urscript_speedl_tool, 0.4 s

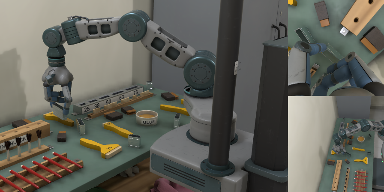R -302 537 1423, 1 100 0, -64 0 77, 73, tips 0 -46 158, -15 0 128, 0 47 159, 23 0 97. Base. Camera 615, 1 33 95, 100 -2 0

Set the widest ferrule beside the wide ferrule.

speedl(in_tool([-0.180, -0.103, -0.018, -0.03, 0.00, 1.10]), a=5)
rq_move(162)
set_thumb([0.000, 0.000, 0.000])
set_index([0.000, 0.000, 0.000])
set_middle([0.000, 0.000, 0.000])
set_ring([0.000, 0.000, 0.000])
set_base([0.000, 0.000, 0.000])
